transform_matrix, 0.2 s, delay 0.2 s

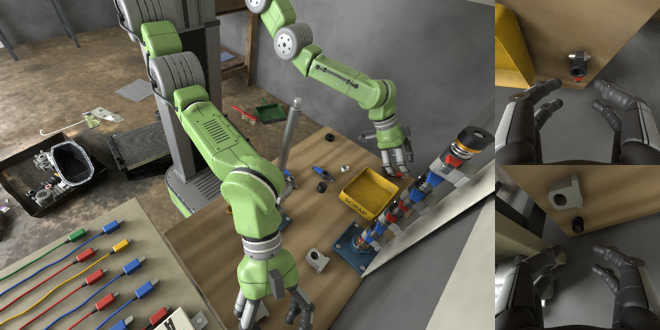R 714 -366 822, 60 -27 -75, 42 91 1, 44, tips 18 -30 147, 18 30 147, -18 31 146, -18 -31 146. L 699 255 771, 66 15 -74, -22 97 0, 48, tips 18 32 147, 18 -31 146, -18 -32 146, -18 32 146. Base. Camera 694 -448 1285, -46 48 -75, 68 73 5
right matrix: -0.682 0.423 0.597 0.714 0.322 0.906 -0.274 -0.366 -0.657 0.006 -0.754 0.822; gripper: 0.044; thumb: 0.018 -0.030 0.147; index: 0.018 0.030 0.147; middle: -0.018 0.031 0.146; ring: -0.018 -0.031 0.146
left matrix: -0.721 -0.223 0.656 0.699 -0.165 0.975 0.151 0.255 -0.673 0.001 -0.740 0.771; gripper: 0.048; thumb: 0.018 0.032 0.147; index: 0.018 -0.031 0.146; middle: -0.018 -0.032 0.146; ring: -0.018 0.032 0.146
base: 0.000 0.000 0.000

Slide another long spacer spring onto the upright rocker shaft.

right matrix: -0.565 0.656 0.501 0.738 0.488 0.755 -0.438 -0.376 -0.665 -0.002 -0.746 0.783; index: 0.018 0.030 0.146; middle: -0.018 0.030 0.147; ring: -0.018 -0.030 0.146
left matrix: -0.722 -0.223 0.655 0.699 -0.164 0.975 0.151 0.255 -0.672 0.001 -0.740 0.771; thumb: 0.018 0.033 0.146; index: 0.018 -0.032 0.146; middle: -0.018 -0.032 0.147; ring: -0.018 0.032 0.147
